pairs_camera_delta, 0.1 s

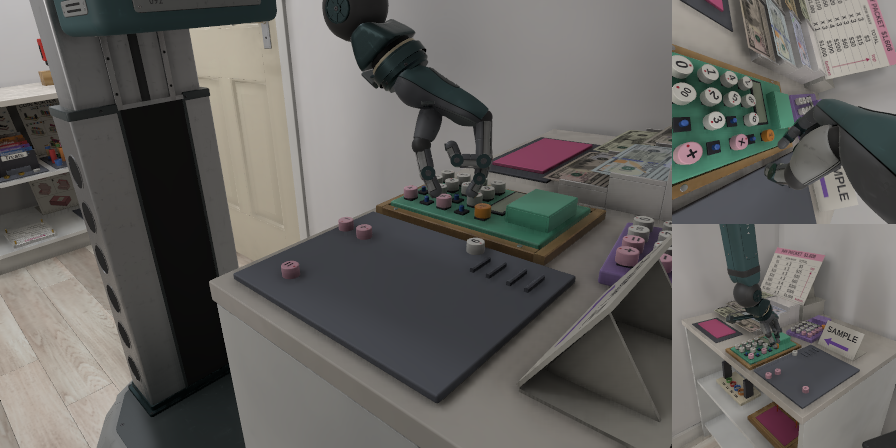R 138 -44 577, 1 100 9, 98 1 -22, 15, tips 15 26 124, 15 68 125, 6 44 74. Camera 1041, -7 -91 -40

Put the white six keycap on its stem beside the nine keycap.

position x=-4 y=+23 z=-45 rotation rx=-1.4 ry=+2.2 rz=+1.7 grip=+1 thumb thumb_x=+0 thumb_y=+1 thumb_z=+0 index index_x=+0 index_y=+0 index_z=+0 middle middle_x=+0 middle_y=-1 middle_z=+0
